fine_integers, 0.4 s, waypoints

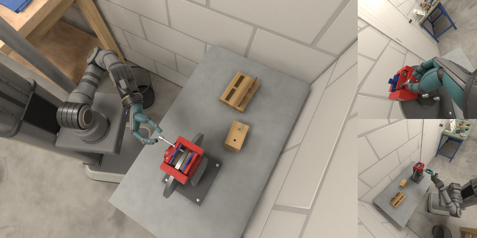R 417 -82 263, 91 -41 0, -38 -85 -38, 20, tips 13 23 105, 20 55 105, 6 55 106. Base. Camera 554 -234 846, -12 33 -94, 99 12 -9
41695,-8227,26267,20251,-8676,22079,1951,1255,2313,10514,1969,5500,10548,553,5549,10566,0,0,0

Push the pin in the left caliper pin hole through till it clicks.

41027,-7966,26099,20157,-8770,22025,1919,1226,2347,10513,1963,5486,10546,551,5504,10567,-9,-10,-1
